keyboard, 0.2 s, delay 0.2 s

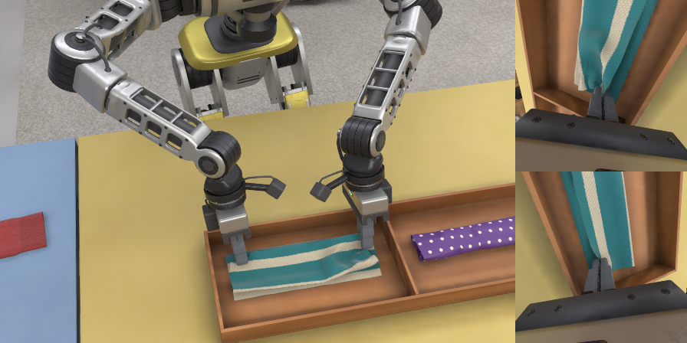R -28 947 614, 17 94 -31, 18 -34 -92, 2. L 197 947 648, 11 94 -33, -18 34 92, 2. Base. Camera 973, 0 76 65, 100 0 0

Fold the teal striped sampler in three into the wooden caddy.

R> a1 w2 z13 L> w2 z13
